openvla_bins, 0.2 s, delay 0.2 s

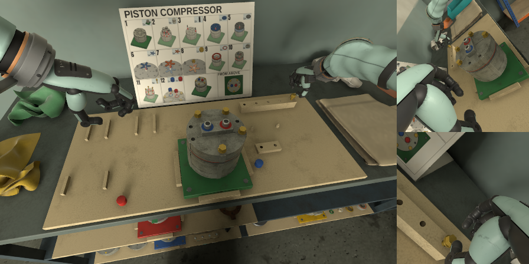R 322 -134 614, 0 63 78, -15 -77 62, 12, tips 14 22 90, 14 57 91, 5 36 62. L -150 -21 320, 0 63 78, -89 35 -29, 15, tips 14 -20 91, 14 -58 91, 5 -37 62. Base. Head -1 37. Camera 460, 0 -63 -78

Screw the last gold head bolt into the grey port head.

128 132 131 128 128 128 40 128 128 128 128 128 128 128 128 128 128 128 128 128 128 128 47 128 128 128 128 128 128 128 128 128 128 128 128 128 128
